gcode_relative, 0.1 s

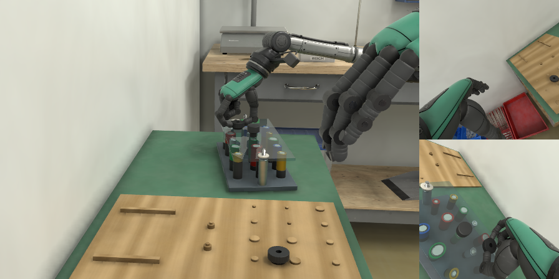R 550 -409 894, 0 0 -100, 91 41 0, 16, tips 17 25 107, 17 68 108, 7 45 63, -10 43 56, -22 42 51. L 441 295 1094, 0 1 -100, -100 1 0, 96, tips 15 12 123, 21 -106 124, 4 -106 125, -13 -107 122, -28 -104 102. Base. Camera 603 702 1227, 1 -95 -31, -100 -1 1

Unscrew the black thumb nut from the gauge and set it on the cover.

T1 G91 G1 X0.1 Y-0.1 Z0.7 A0.0 B0.0 C-0.7 S17.8
T1 M100 (thumb) -0.4 -1.1 0.1
T1 M100 (index) -0.1 1.7 0.2
